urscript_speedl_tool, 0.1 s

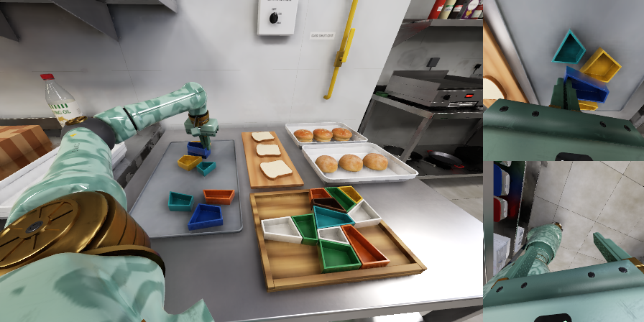R 398 217 -185, 0 100 0, 63 0 -77, 110. L -140 335 601, 4 98 20, -98 0 21, 3. Base. Head 50 34. Camera 1305, 0 56 83, 100 0 0

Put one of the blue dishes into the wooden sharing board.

speedl(in_tool([0.000, 0.000, 0.000, 0.00, 0.00, 0.00]), a=5) # right
rq_move(0) # right
speedl(in_tool([0.098, -0.266, -0.021, -0.07, 0.01, -0.09]), a=5) # left
rq_move(254) # left
set_base([0.000, 0.000, 0.00])
set_head([0.00, 0.00])
